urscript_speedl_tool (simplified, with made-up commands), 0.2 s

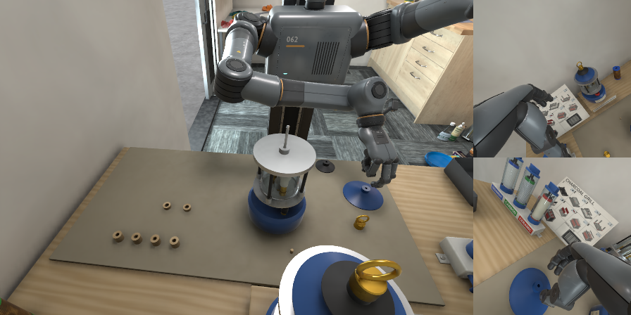R 369 466 449, 0 100 -4, 16 -4 -99, 40, tips 17 18 124, 26 75 125, 6 75 125, -13 40 66. L 323 62 315, 0 100 1, 8 -1 100, 96, tips 17 13 122, 29 -106 123, 6 -107 125, -18 -107 121. Base. Camera 562, -1 66 75, 100 2 0

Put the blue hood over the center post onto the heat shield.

right: speedl(in_tool([0.005, 0.000, 0.026, 0.00, 0.00, 0.00]), a=5)
right: rq_move(148)
right: set_thumb([0.000, 0.000, 0.000])
right: set_index([0.000, 0.000, 0.000])
right: set_middle([0.000, 0.000, 0.000])
right: set_ring([0.000, 0.000, 0.000])
left: speedl(in_tool([0.000, 0.000, 0.000, 0.00, 0.00, 0.00]), a=5)
left: rq_move(0)
left: set_thumb([0.000, 0.000, 0.000])
left: set_index([0.000, 0.000, 0.000])
left: set_middle([0.000, 0.000, 0.000])
left: set_ring([0.000, 0.000, 0.000])
set_base([0.000, 0.000, 0.00])
